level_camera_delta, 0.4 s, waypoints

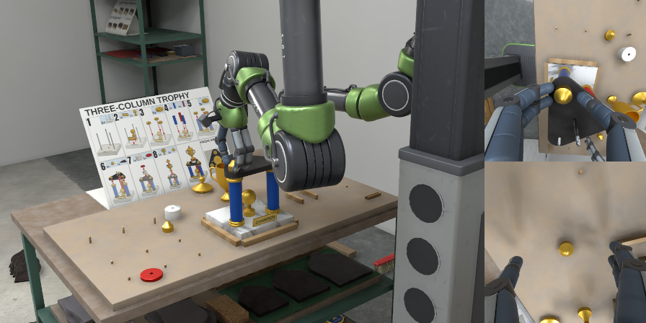R 101 574 1619, 0 100 -1, 42 0 -91, 126, tips 0 -75 145, 12 74 147, -12 74 147. L -38 438 1286, 0 100 0, -56 0 83, 36, tips 0 27 145, 12 -25 146, -12 -26 147. Base. Camera 638, -1 32 95, 100 4 0

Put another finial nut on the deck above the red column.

R499500500500499500500t500501500i500500500m500500500 L460487476500479500500t500500500i500499501m500500500 B500500500
